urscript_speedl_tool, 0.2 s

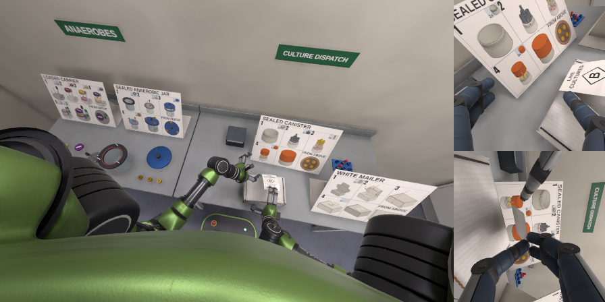R 216 796 189, 26 20 94, 2 -98 21, 0, tips 0 -8 145, 12 5 147, -12 5 146. L 134 790 312, 62 57 53, 44 31 -85, 100, tips 0 59 146, 12 -58 147, -12 -58 146. Base. Camera 1789, 0 89 45, 100 0 0

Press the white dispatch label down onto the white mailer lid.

speedl(in_tool([0.004, 0.000, 0.003, 0.02, 0.00, 0.02]), a=5) # right
rq_move(255) # right
set_thumb([0.000, 0.000, 0.000]) # right
set_index([0.000, 0.000, 0.000]) # right
set_middle([0.000, 0.000, 0.000]) # right
speedl(in_tool([-0.001, -0.002, 0.000, -0.02, 0.01, 0.02]), a=5) # left
rq_move(53) # left
set_thumb([0.000, 0.000, 0.000]) # left
set_index([0.000, 0.000, 0.000]) # left
set_middle([0.000, 0.000, 0.000]) # left
set_base([0.000, 0.000, 0.00])
